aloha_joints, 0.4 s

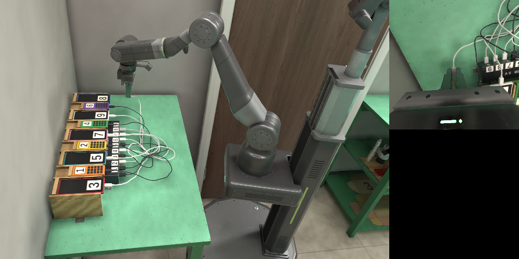R joints 14 46 62 0 72 -20, 629 -208 130, 0 0 -100, -11 99 0, 10. Torso joints 357. Camera 335 989 895, -1 -79 -61, -99 -7 11
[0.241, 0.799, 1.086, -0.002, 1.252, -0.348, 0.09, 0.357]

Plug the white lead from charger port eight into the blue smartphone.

[0.212, 0.889, 0.957, 0.000, 1.293, -0.446, 0.00, 0.357]
